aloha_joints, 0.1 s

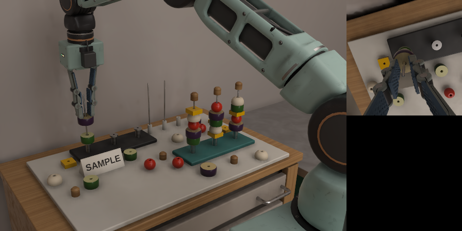R joints -13 55 2 50 -2 72 11, 688 160 150, 6 1 -100, 6 -100 0, 19. Torso joints 435. Base. Camera -242 476 517, 78 -50 -37, -54 -84 0
[-0.231, 0.954, 0.028, 0.873, -0.034, 1.253, 0.194, 0.14, 0.435, 0.000, 0.000, 0.000]

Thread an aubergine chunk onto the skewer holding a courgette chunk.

[-0.231, 0.980, 0.027, 0.917, -0.034, 1.189, 0.196, 0.14, 0.434, 0.000, 0.000, 0.000]
